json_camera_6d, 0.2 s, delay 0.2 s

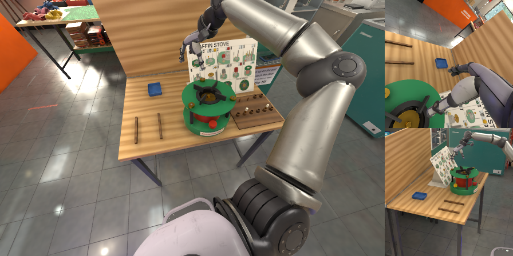R -2 -249 489, 1 61 79, -79 -48 38, 81, tips 13 -11 103, 20 89 104, 5 90 105, -8 34 56. Base. Head -22 55. Camera 561, 0 -57 -82
{"arm": {"position": [-0.002, -0.249, 0.489], "rotation": [-0.617, 0.630, -0.472, -0.787, -0.484, 0.383], "gripper": 0.081, "thumb": [0.013, -0.011, 0.103], "index": [0.020, 0.089, 0.104], "middle": [0.005, 0.090, 0.105], "ring": [-0.008, 0.034, 0.056]}, "base": [0.000, 0.000, 0.000], "head": [-0.386, 0.961]}

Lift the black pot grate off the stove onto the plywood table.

{"arm": {"position": [0.090, -0.250, 0.519], "rotation": [-0.523, 0.700, -0.487, -0.853, -0.426, 0.302], "gripper": 0.081, "thumb": [0.013, -0.010, 0.103], "index": [0.020, 0.089, 0.104], "middle": [0.005, 0.090, 0.105], "ring": [-0.008, 0.034, 0.056]}, "base": [0.000, 0.000, 0.000], "head": [-0.384, 0.961]}
